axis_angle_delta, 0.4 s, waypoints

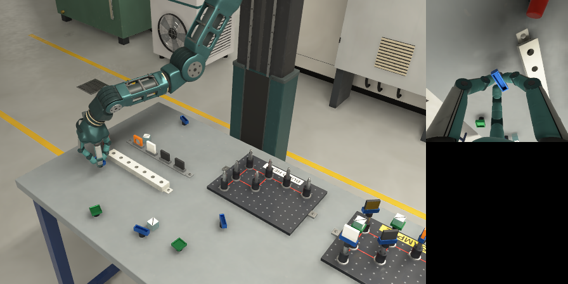R 548 -184 899, 0 0 -100, -58 81 0, 14, tips 0 -13 152, 17 10 153, -12 7 151. Base. Camera 1156 784 1768, -63 -51 -59, -64 77 2

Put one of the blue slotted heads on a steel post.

position: -7.4 13.2 3.9; rotation: -0.06 0.08 0.99 12.1; gripper: 0.0; thumb: 0.0 0.3 -0.1; index: -0.9 -0.6 -0.4; middle: 0.4 -0.2 -0.2
base: 0.0 0.0 0.0
